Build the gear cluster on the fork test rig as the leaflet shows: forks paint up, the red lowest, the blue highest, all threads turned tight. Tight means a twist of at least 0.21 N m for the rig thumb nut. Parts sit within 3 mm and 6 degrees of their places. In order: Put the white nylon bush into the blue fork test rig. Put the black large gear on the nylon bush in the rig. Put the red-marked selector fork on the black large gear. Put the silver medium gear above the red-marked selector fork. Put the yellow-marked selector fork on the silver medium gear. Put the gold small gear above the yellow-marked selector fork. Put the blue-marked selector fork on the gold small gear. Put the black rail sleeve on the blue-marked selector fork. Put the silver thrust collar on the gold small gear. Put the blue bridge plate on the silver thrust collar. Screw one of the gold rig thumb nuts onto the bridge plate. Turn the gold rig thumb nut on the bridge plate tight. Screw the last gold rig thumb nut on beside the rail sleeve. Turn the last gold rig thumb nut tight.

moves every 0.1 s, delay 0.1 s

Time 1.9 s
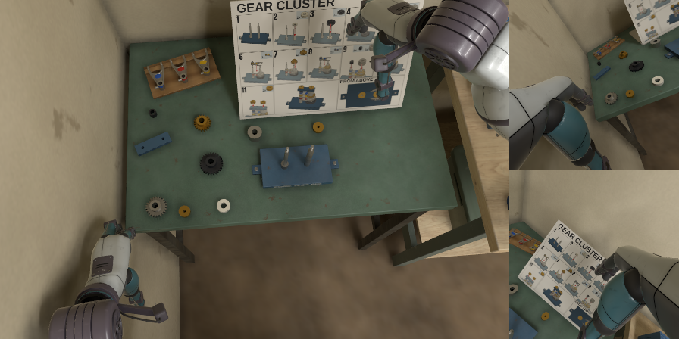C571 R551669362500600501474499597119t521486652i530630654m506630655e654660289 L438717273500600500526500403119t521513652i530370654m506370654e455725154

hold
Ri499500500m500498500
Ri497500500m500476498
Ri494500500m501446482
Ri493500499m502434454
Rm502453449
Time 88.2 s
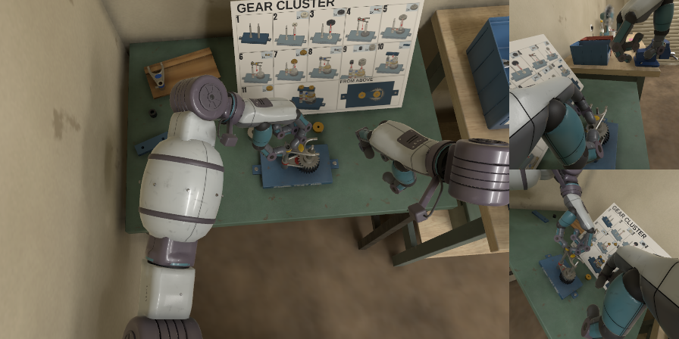C571 R559698319500600500447500585020t525530634i526586635m509554593e687635277 L518717335531588465417508445003t524459633i527428636m509445579e459694235

hold
L501501501499500500500
hold
L501501501
L500500501500501500500
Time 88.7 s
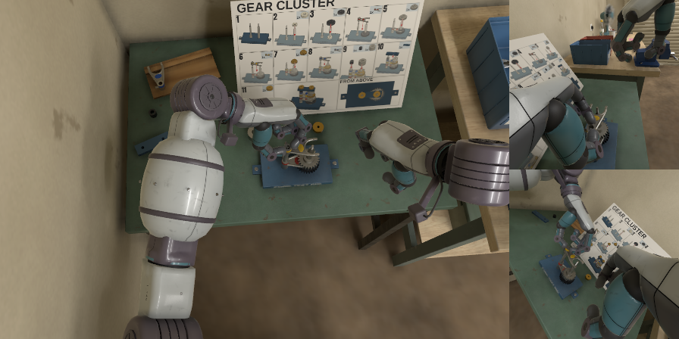C571 R559698319500600500447500585020t525530634i526586635m509554593e687635277 L518717336531588464417507445003t524459633i527428636m509445579e460694235

L500500500
hold
hold
L500501500
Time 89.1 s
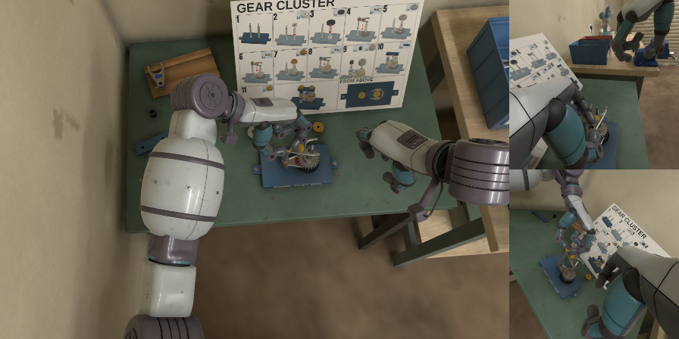C571 R559698319500600500447500585020t525530634i526586635m509554593e687635277 L518717336531588464416507446003t524459633i527428636m509445579e460694236

L500502500
L500503500
L500503500
L500503500
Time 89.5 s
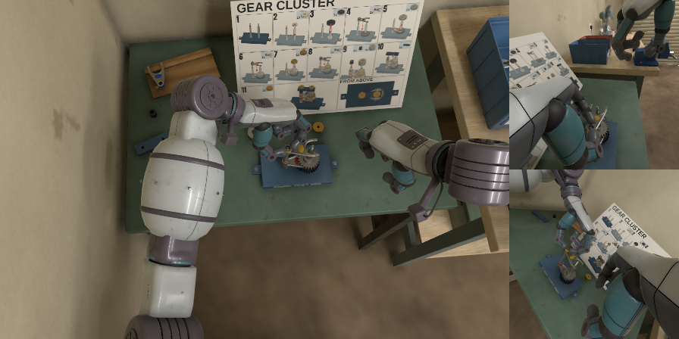C571 R559698319500600500447500585020t525530634i526586635m509554593e687635277 L518718336531588464416507446003t524459633i527428636m509445579e460694235

L500503500
hold
hold
hold
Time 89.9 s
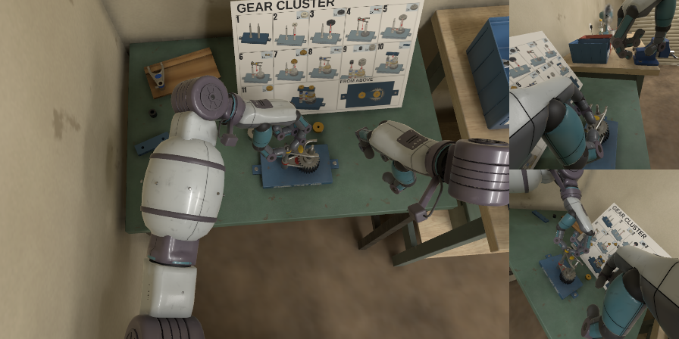C571 R559698319500600500447500585020t525530634i526586635m509554593e687635277 L518719336531588464416507446003t524459633i527428636m509445579e460694235

L500503500
L500507500
L500510499
L500511500
L500512500
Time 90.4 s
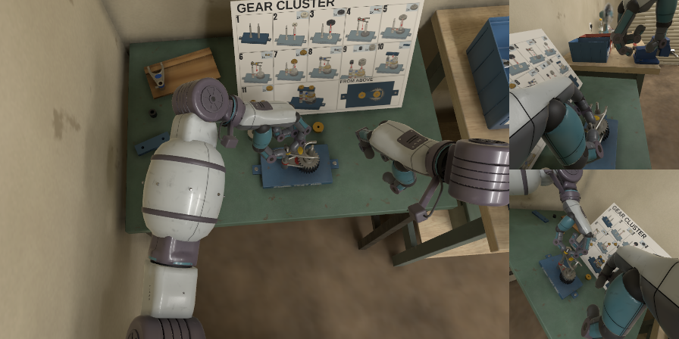C571 R559698319500600500447500585020t525530634i526586635m509554593e687635277 L518721336531588464416507446003t524459633i527428636m509445579e461695235

L500513500
L500513500
L500512499
L500509499
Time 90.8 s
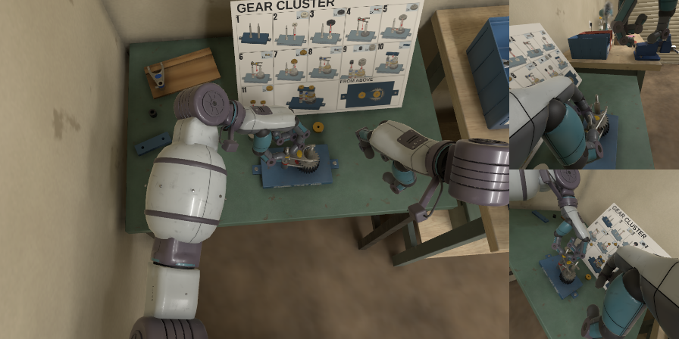C571 R559698319500600500447500585020t525530634i526586635m509554593e687635277 L518727336531588464416507446003t524459633i527428636m509445579e462696234

L500506500
L500504500
hold
hold
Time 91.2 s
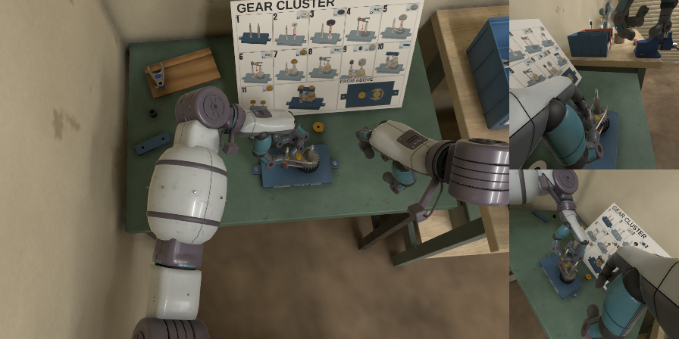C571 R559698319500600500447500585020t525530634i526586635m509554593e687635277 L518730336531588464416507446003t524459633i527428636m509445579e462697234

hold
L500502499500499500500
L500504499
L499506500500499500500
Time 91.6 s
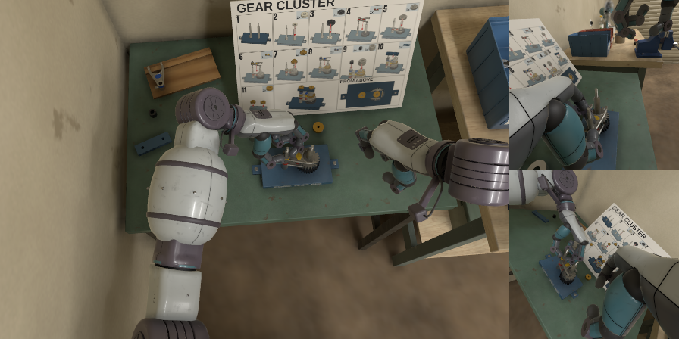C571 R559698319500600500447500585020t525530634i526586635m509554593e687635277 L518730336531588464417507445003t524459633i527428636m509445579e462697234

L500506500
L500505500
L500504500
hold
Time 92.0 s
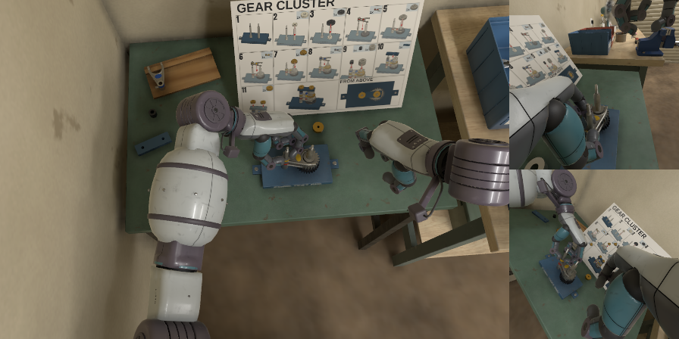C571 R559698319500600500447500585020t525530634i526586635m509554593e687635277 L518733336531588464417507445003t524459633i527428636m509445579e463698233

hold
hold
Lt501494498i501507497
L500499499t500499500i500501500
Lt500501500i500499500
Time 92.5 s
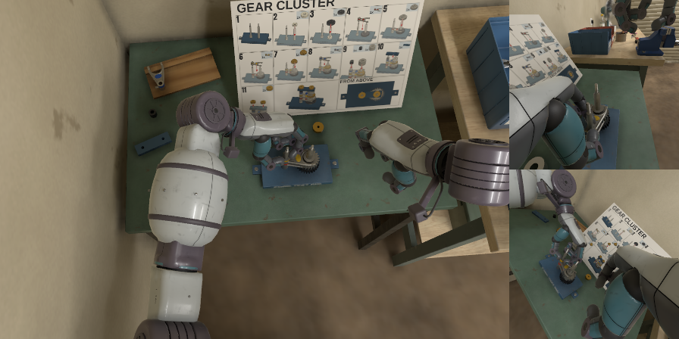C571 R559698319500600500447500585020t525530634i526586635m509554593e687635277 L518733336531588464417507445003t524459633i527428636m509445579e463698233

hold
Lt500501500i500499499
L500498500t500502500
L500487501t500506500i499495499m500500501
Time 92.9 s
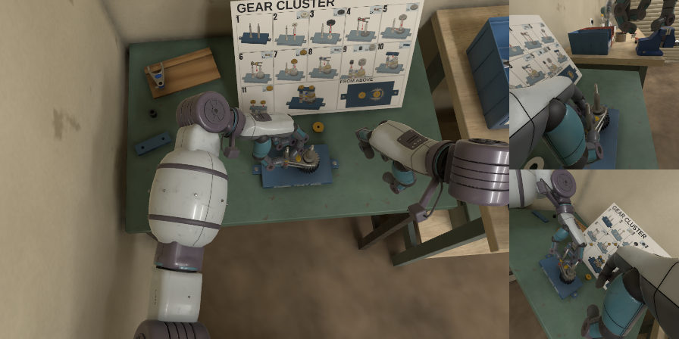C571 R559698319500600500447500585020t525530634i526586635m509554593e687635277 L518733336531588464417507445005t523461633i527426636m509445579e463698233

L499474501t501508501i499490499m500501506
L499461501t501509501i499488500m500500507
L499459501500498500500t500505499i499492500m500500507
L496473508500490501500t500501499m500500507
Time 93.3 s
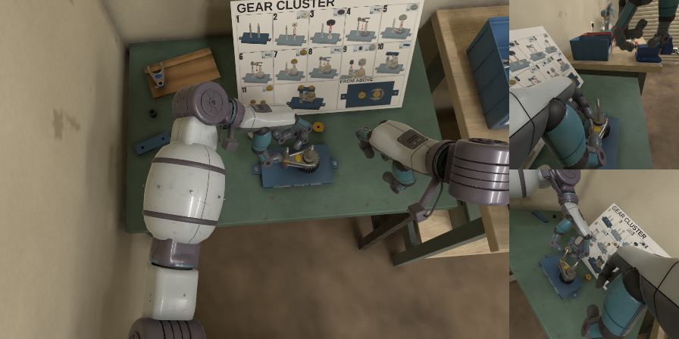C571 R559698319500600500447500585020t525530634i526586635m509554593e688635277 L518721336531588465417507445019t524470634i526415635m509445585e461696234

L491493515501482502500m500501506
L488514521501475502500
L486524524501472502500m500500502
L484530523502470503500i500501500
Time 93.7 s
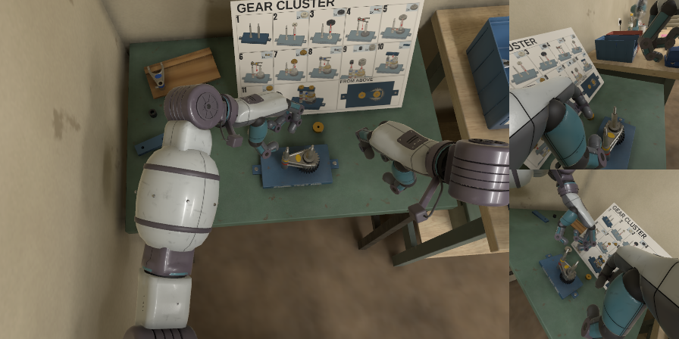C571 R559698319500600500447500585020t525530634i526586635m509554593e687635277 L514720343537589475435505424020t524470633i525413635m509446592e458697231

L481528521502470504500
L477525518502470505500
L472521516501470506500
L466517513501470506500
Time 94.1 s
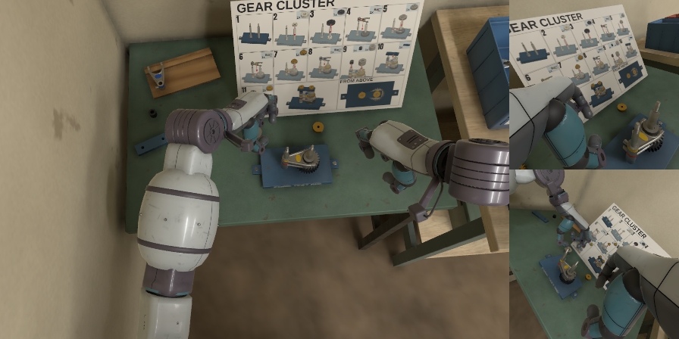C571 R559698319500600500447500585020t525530634i526586635m509554593e688635277 L506730353539592492472504404019t524470633i525414635m509446592e457703223

L460513511500470507500
L455509509499471507500
L452505508498471507500
L452505507497471507500
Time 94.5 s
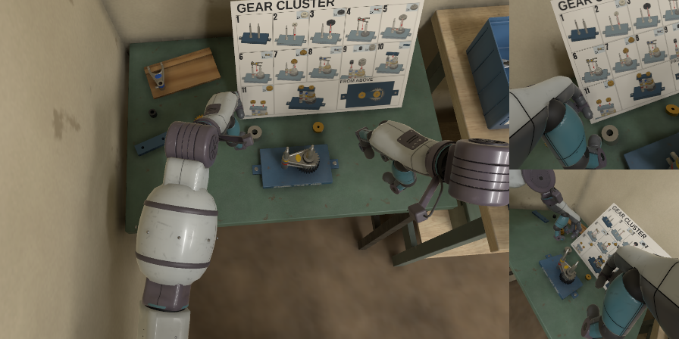C571 R559698319500600500447500585020t525530634i526586635m509554593e688635277 L489734358532595506513502401019t524470633i525414635m509446592e456707218

L454505506497472507500
L463504505497478506500
L474503504497485505500
L487502502498492503500
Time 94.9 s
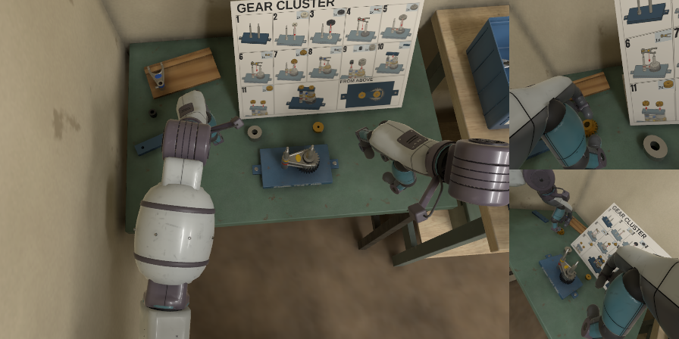C571 R559698319500600500447500585020t525530634i526586635m509554593e687635277 L471736361522597511546500411019t524470633i525414635m509446592e458707218

hold
L499501499500499501500
hold
L499501501
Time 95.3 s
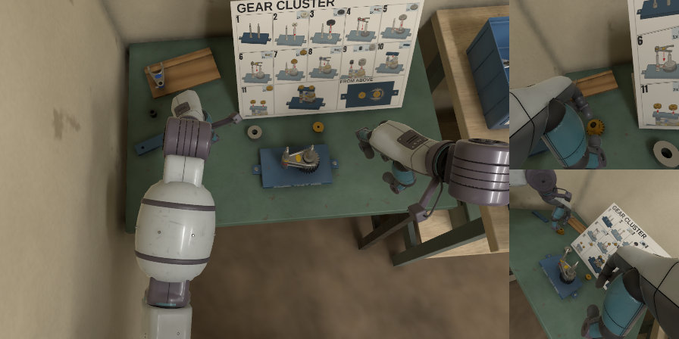C571 R559698319500600500447500585020t525530634i526586635m509554593e687635277 L469736361520597511551500414019t524470633i525414635m509446592e458707219

L497506506500500501500
L493511510
L491515512
L491516511
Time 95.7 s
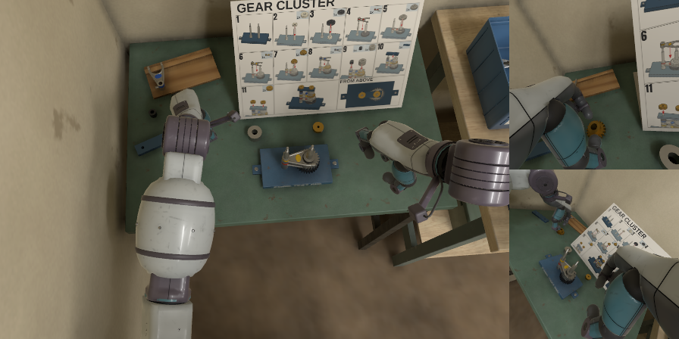C571 R559698319500600500447500585020t525530634i526586635m509554593e687635277 L467739364519598511551500414019t524470633i525414635m509446592e459706220

L495516507
L498516503
L500513500
L500508499
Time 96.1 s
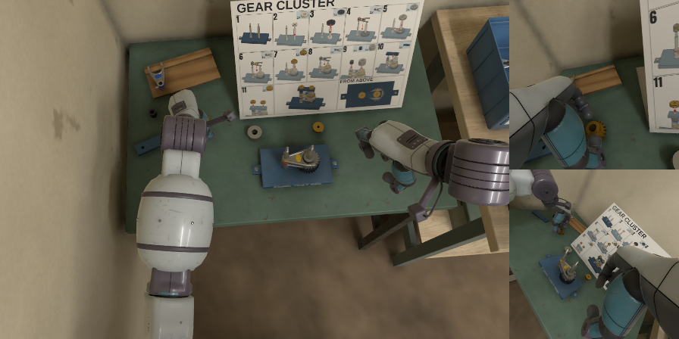C571 R559698319500600500447500585020t525530634i526586635m508554593e687635277 L465746367519598511551500414019t524470633i525414635m509446592e461706222

L500503500
hold
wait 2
Lt500497500i500503500
Lt500495500i500505500
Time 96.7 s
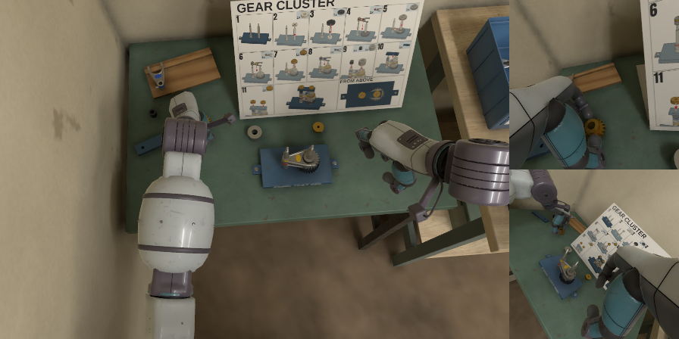C571 R559698319500600500447500585020t525530634i526586635m509554593e687635277 L465747367519598511551500414019t524470633i525414635m509446592e461706222

Li501505500
Li501505500
Li501505500
Lt500498500i500499500
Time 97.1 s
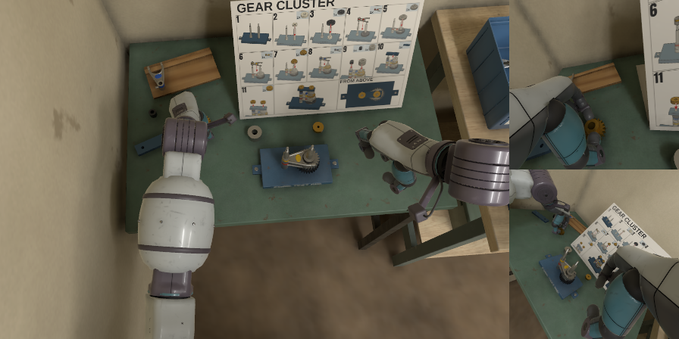C571 R559698319500600500447500585020t525530634i526586635m509554593e687635277 L465747367519598511551500414011t524465633i526420635m509446592e461706222

Lt500502500i499500500
Lt500497498i500505498m500500499
Lt501492497i502511496m500501496
Lt501487495i502513494
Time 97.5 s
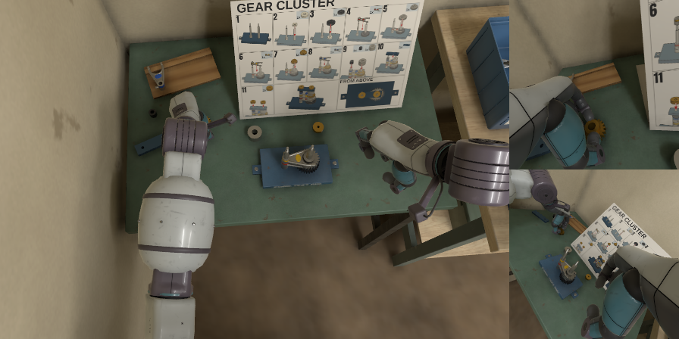C571 R559698319500600500447500585020t525530634i526586635m509554593e687635277 L465747367519598511551500414010t524464633i526422635m509446592e461706222

L500499500m500500496
L499498500500500501500t501487495i502513494m500500496
L499495500m500500496
L500491500m500500496
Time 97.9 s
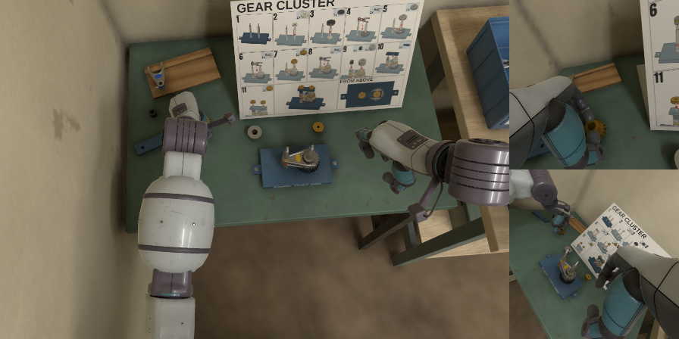C571 R559698319500600500447500585020t525530634i526586635m509554593e687635277 L465747367518598511551501414008t524463632i526423635m509446586e461706222

L500489500m500500496
L500488500e495496501
L500490500m500500497e495497501
L500492500e497498501
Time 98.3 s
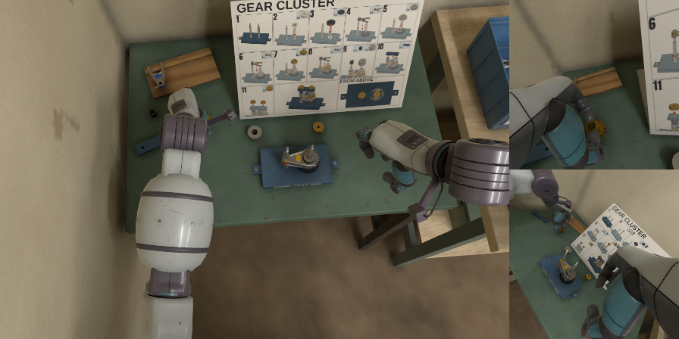C571 R559698319500600500447500585020t525530634i526586635m509554593e687635277 L465742367518598512551501414008t524463632i526423635m509446582e460705222

L500496500m500499498
hold
hold
Lm500499499
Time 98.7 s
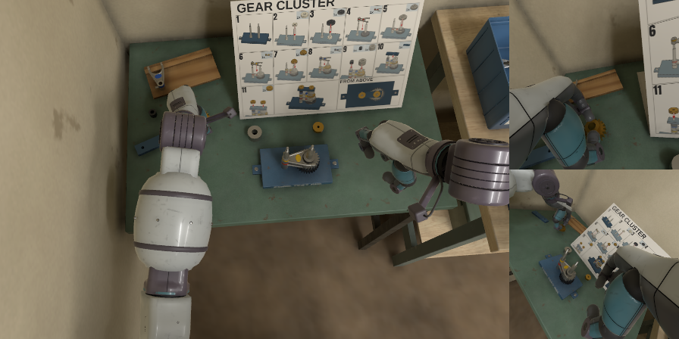C571 R559697319500600500447500585020t525530634i526586635m508554593e688635277 L465741367518598511551501414008t524463632i526423635m509445579e459705223

hold
L503493499
L509481496500502500500
L520471491500505500500
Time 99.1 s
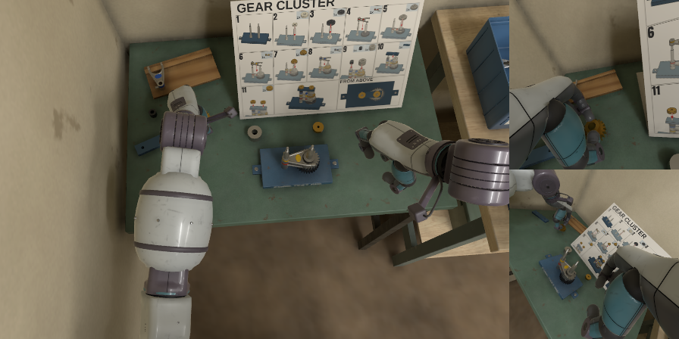C571 R559698319500600500447500585020t525530634i526586635m508554593e688635277 L466739366518598511550501414009t524463632i526423635m509444579e459705223

L532468486500509500500
L541469482500511500500
L544471481499512499500
L545472481499512499500
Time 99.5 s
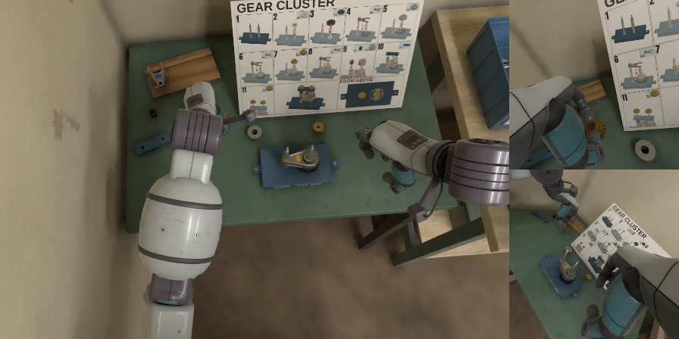C571 R559698319500600500447500585020t525530634i526586635m508554593e688635277 L479726360519598510539502408009t524463632i526423635m509444579e458705221

L545472481499513499500e499498501
L546473480499513500500
L545473480499513500500
L547477479499513499500
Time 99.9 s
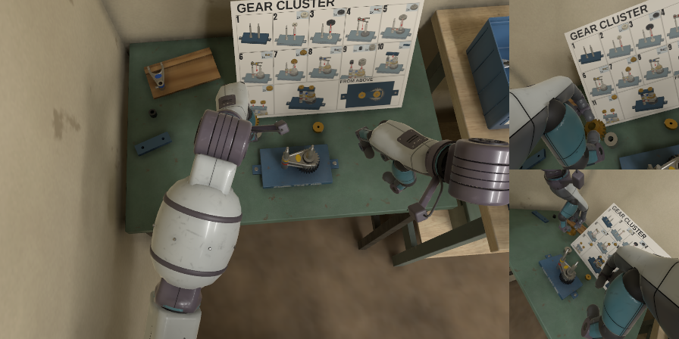C571 R559697319500600500447500585020t525530634i526586635m509554593e688635277 L498715352520598506522502403009t524463632i526423635m509444579e458706220

L549481479499514499500
L551487479499514499500
L551493479499514499500
L544498481499512499500
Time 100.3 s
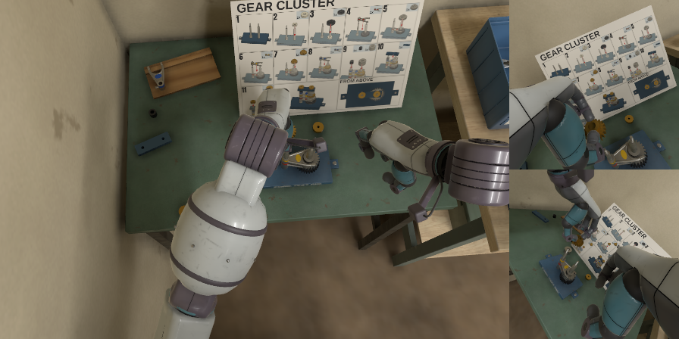C571 R559698319500600500447500585020t525530634i526586635m509554593e687635277 L518708342521598502504501400009t524463632i526423635m509444579e461706222

L533500485499509499500
L521500491499506499500
hold
hold
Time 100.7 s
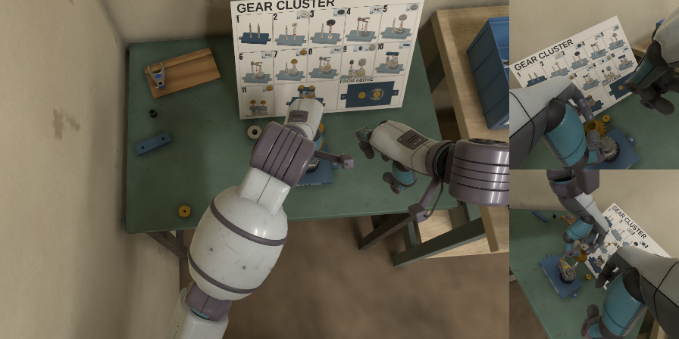C571 R559698319500600500447500585020t525530634i526586635m509554593e687635277 L530708337521598499492500400009t524463632i526423635m509444579e465708222

hold
L500500500
L500501500
L500506500
L500512501
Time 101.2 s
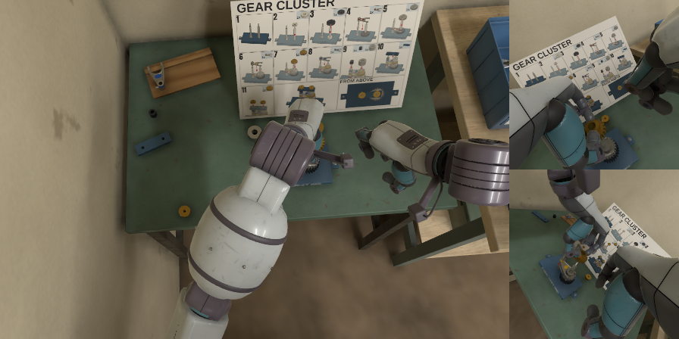C571 R559698319500600500447500585020t525530634i526586635m509554593e687635277 L530708337522598498492500400009t524463632i526423635m509444579e465708222

L500515501
L500515500
L500515500t501489496i503514493
L501516500
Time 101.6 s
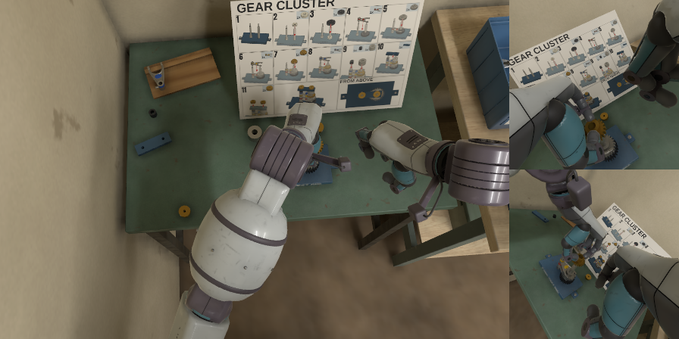C571 R559698319500600500447500585020t525530634i526586635m509554593e687635277 L530713337522598498492500400009t524463632i526423635m509444579e465710220

L500520500
L500524499
L499527499
L500530498
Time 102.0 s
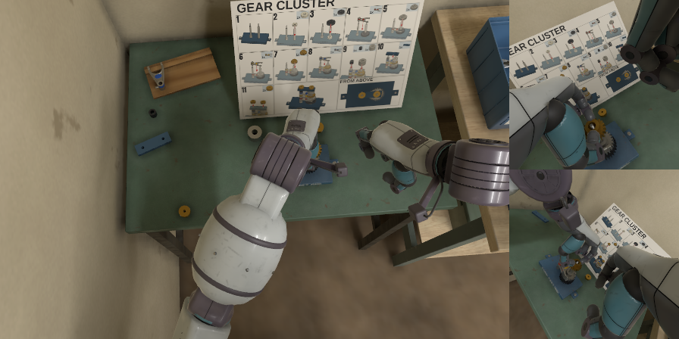C571 R559697319500600500447500585020t525530634i526586635m509554593e688635277 L530721338522598499492500400009t525462632i527423635m509444579e466712218

L500519498
L500509498
L500504498
hold
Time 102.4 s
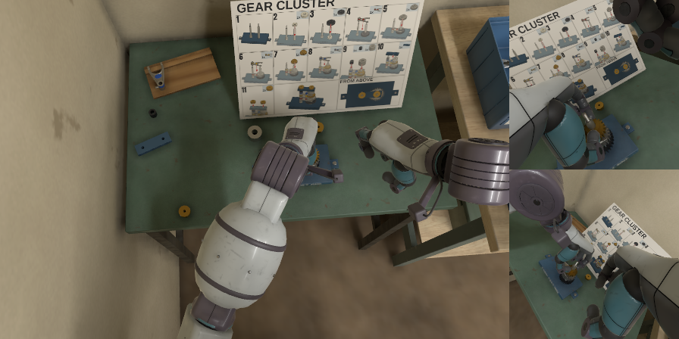C571 R559698319500600500447500585020t525530634i526586635m509554593e687635277 L530729338522598498492500400008t525462632i527423635m509444579e467714215

hold
hold
Lt501492497i501511495
L500499498t500497499i500504498
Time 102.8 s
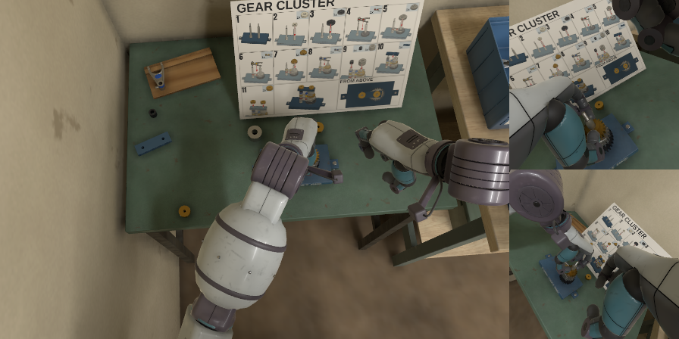C571 R559698319500600500447500585020t525530634i526586635m509554593e687635277 L530730338522598498492500400008t525462632i527423635m509444579e467714214

Lt500501500i501500500
Li501500500
Lt500501500i500499500
L500498499t500501500
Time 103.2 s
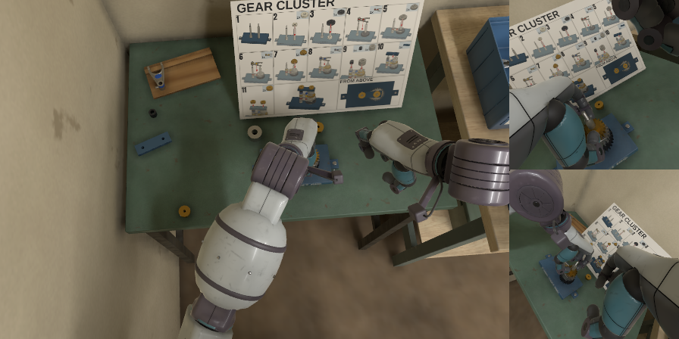C571 R559698319500600500447500585020t525530634i526586635m509554593e687635277 L530730337522598498492500400010t524463633i527421636m509444579e467714214

L500488499t500503500i499498499
L500476500t500506501i499494499m500501504e494492509
L500463500t500504500m500500507
L497461502500499500500t500502500i499497500m500500507
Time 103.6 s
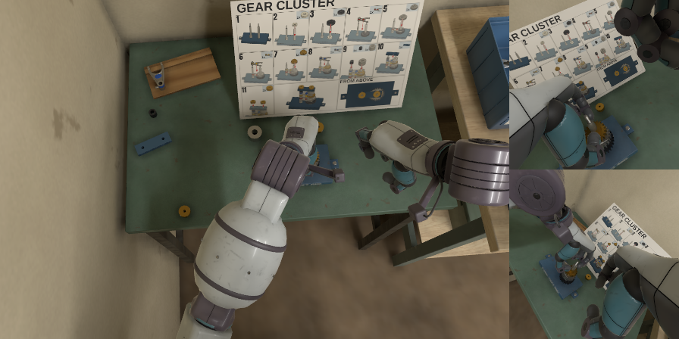C571 R559698319500600500447500585020t525530634i526586635m509554593e688635277 L530725337522598498492500400015t524466633i526418635m509445579e466713216

L483471510500495500500m500500508
L468487518500491499500m500500506
L457502523499488498500m500501505
L454509525500487498500m500501503
